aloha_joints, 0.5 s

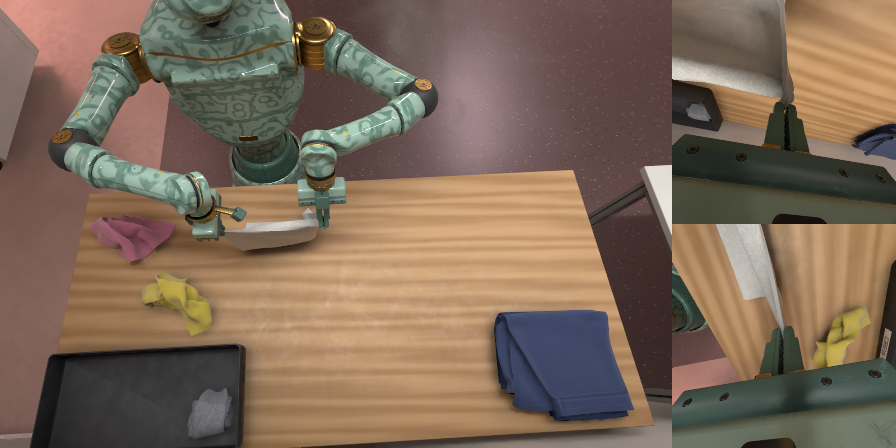R joints 110 17 -92 85 -118 112 -56, 523 -49 218, 1 1 -100, 100 -4 1, 2. L joints 102 52 -84 119 102 -102 -83, 529 213 219, 45 -2 -89, 3 100 -1, 3. Torso joints 280. Base. Camera 882 211 1108, -36 3 -93, 10 99 0
[1.780, 0.910, -1.458, 2.075, 1.787, -1.778, -1.451, 0.03, 1.917, 0.296, -1.599, 1.476, -2.052, 1.952, -0.984, 0.02, 0.280, 0.000, 0.000, 0.000]

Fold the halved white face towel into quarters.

[1.637, 0.868, -1.459, 1.971, 1.530, -1.637, -1.552, 0.00, 1.839, 0.241, -1.642, 1.308, -2.088, 1.852, -1.051, 0.01, 0.280, 0.000, 0.000, 0.000]
